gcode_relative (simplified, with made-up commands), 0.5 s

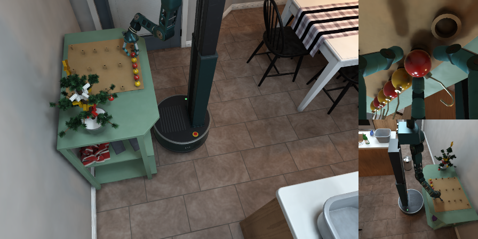R 331 -210 857, 6 30 -95, -100 -3 -7, 45, tips 0 -31 152, 27 16 152, -27 15 152. Base. Camera 288 1121 2048, -12 -52 -85, -98 20 2

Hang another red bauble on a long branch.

G91 G1 X2.1 Y-0.7 Z-0.9 A6.9 B17.2 C-3.8 S45.6
